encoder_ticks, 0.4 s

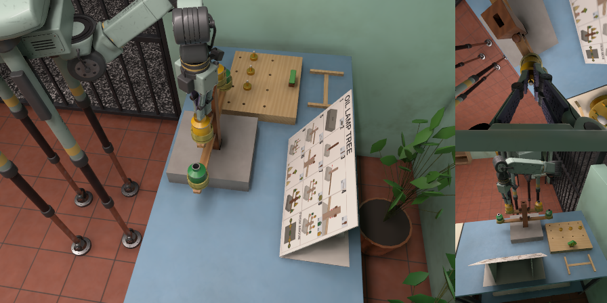R joints -9 118 70 94 59 106 -136, 540 -324 341, -2 1 -100, 65 -76 -2, 9. Torso joints 617. Base. Camera 518 -952 1033, 8 57 -82, 98 -18 -4
1946,3385,2844,3121,2715,3257,506,9,617,0,0,2048

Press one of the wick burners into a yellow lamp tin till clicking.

1938,3379,2844,3136,2722,3243,503,0,617,0,0,2048
